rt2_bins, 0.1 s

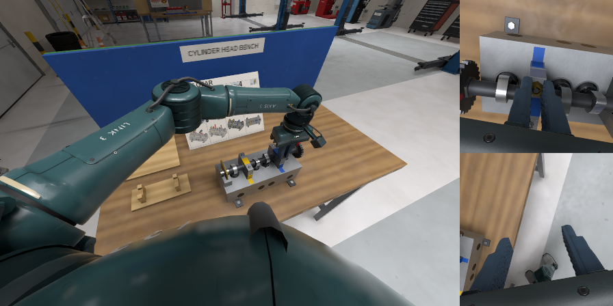R 376 -418 389, 28 -15 -95, -51 -86 -1, 58. L 487 -109 158, 0 -1 -100, -44 90 -1, 12. Base. Head 10 49. Camera 106 13 567, 65 12 -75, 18 -98 0

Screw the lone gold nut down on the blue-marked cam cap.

0 128 128 128 128 128 128 119 128 128 128 128 128 83 255 128 128 128 128 128
